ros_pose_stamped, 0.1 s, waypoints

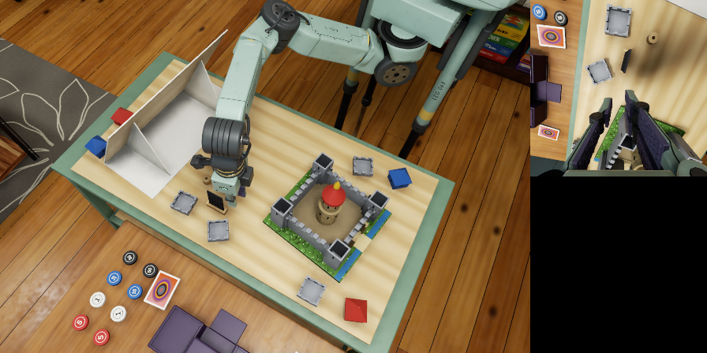R 793 -95 152, 0 0 -100, -93 -36 0, 20. Base. Camera 1064 208 985, -38 -29 -88, -61 79 0
pose: {position: {x: 0.7931, y: -0.0954, z: 0.1520}, orientation: {x: -0.825, y: 0.566, z: 0.001, w: 0.000}}
gripper: {position: 0.0201}
base: {forward: 0.0000, left: 0.0000, turn_left: 0.000}

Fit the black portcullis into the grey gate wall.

pose: {position: {x: 0.8013, y: -0.1495, z: 0.1364}, orientation: {x: -0.766, y: 0.643, z: -0.002, w: 0.000}}
base: {forward: 0.0001, left: 0.0001, turn_left: 0.000}
